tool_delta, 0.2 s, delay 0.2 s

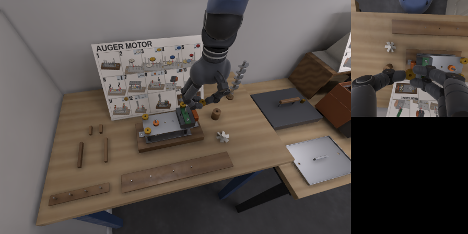R 106 411 368, 1 100 1, -98 1 -21, 10, tips 0 -19 158, 15 16 160, -15 12 160. Base. Camera 588, 3 80 60, 100 -4 0

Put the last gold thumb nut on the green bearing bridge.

R519548532498500498490t500506497i500495497m500496498 B500500500
